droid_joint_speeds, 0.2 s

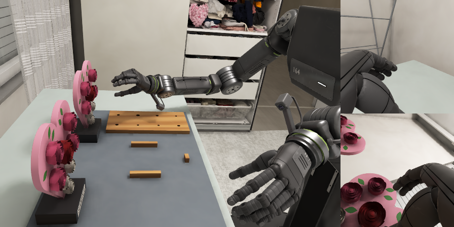R joints 26 28 -27 82 -10 19 12, 666 -155 166, 95 21 -22, 6 60 80, 57, tips 12 4 104, 20 74 105, 6 74 105, -8 34 55, -18 33 50. L joints -5 29 12 138 -3 -74 86, 484 360 211, 78 -15 -61, -38 -88 -27, 81, tips 13 10 103, 18 -89 104, 3 -90 105, -11 -90 102, -24 -88 86. Torso joints 669. Base. Camera 653 646 480, -18 -88 -44, -98 16 8

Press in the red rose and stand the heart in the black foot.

[-0.45, 0.41, 0.26, 0.59, 0.12, -0.08, 0.10, 0.29, 0.000, 0.000, 0.000, 0.000, 0.000, 0.000, 0.000, 0.000, 0.000, 0.000, 0.000, 0.000, 0.000, 0.000, 0.000, 0.00, 0.00, 0.00, -0.01, 0.00, 0.00, 0.00, 0.00, 0.000, 0.000, 0.000, 0.000, 0.000, 0.000, 0.000, 0.000, 0.000, 0.000, 0.000, 0.000, 0.000, 0.000, 0.000, 0.000, 0.000, 0.000, 0.00]
